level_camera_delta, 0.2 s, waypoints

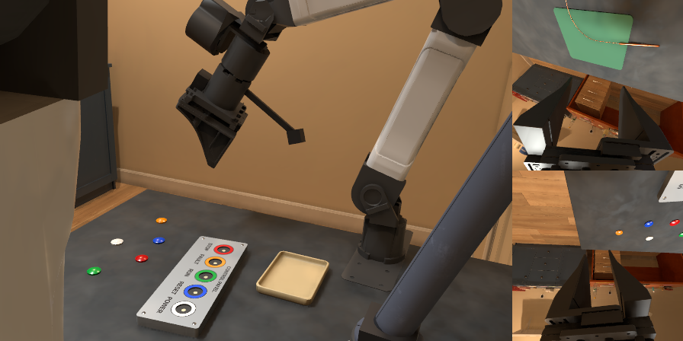R -57 239 718, -48 85 19, -17 12 -98, 34. L -338 238 163, -22 84 49, -58 30 -76, 75. Camera 1150, 1 34 94, 100 -4 0

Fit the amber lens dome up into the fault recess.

R470510490495505492500
